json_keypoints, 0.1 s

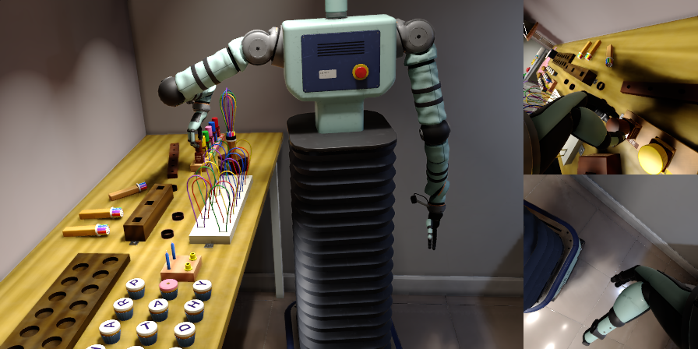R 56 -335 555, -67 24 -70, 64 -27 -72, 81, tips 13 -10 103, 18 89 104, 3 90 105. L 244 483 922, 17 -9 -98, 89 -42 20, 19, tips 13 -22 104, 21 -54 105, 5 -55 104. Base. Camera -1761 230 1588, 93 1 -37, -1 -100 -6
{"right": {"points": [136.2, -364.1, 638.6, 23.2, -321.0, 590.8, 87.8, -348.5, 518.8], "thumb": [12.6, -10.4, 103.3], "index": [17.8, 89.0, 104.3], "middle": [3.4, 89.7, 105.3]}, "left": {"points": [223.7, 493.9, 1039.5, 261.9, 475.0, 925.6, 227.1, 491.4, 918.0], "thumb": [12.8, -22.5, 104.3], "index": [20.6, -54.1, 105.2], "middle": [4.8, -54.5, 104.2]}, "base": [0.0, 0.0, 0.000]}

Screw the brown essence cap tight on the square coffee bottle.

{"right": {"points": [136.3, -363.9, 638.6, 23.2, -320.8, 590.9, 87.8, -348.4, 518.9], "thumb": [12.6, -10.3, 103.3], "middle": [3.4, 89.6, 105.3]}, "left": {"points": [223.0, 493.4, 1039.7, 256.0, 478.3, 924.7, 234.4, 488.0, 919.8], "thumb": [13.3, -29.0, 102.8], "index": [20.1, -50.1, 104.2], "middle": [4.8, -52.5, 103.7]}, "base": [-0.1, 0.0, 0.000]}
